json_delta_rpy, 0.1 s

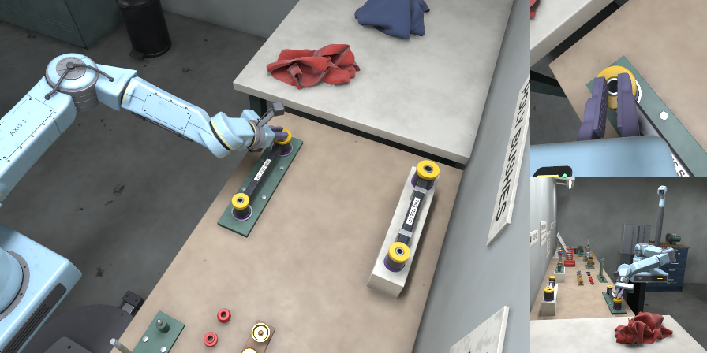R 682 -355 79, 74 -41 -53, -49 -87 -1, 12. Camera 58 -659 843, 51 30 -80, 46 -89 -4

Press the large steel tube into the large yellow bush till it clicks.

{"arm": {"position": {"x": -1.1, "y": 1.1, "z": 16.6}, "rotation": {"roll": 0.1, "pitch": 0.2, "yaw": -0.1}, "grip": 0.72}}
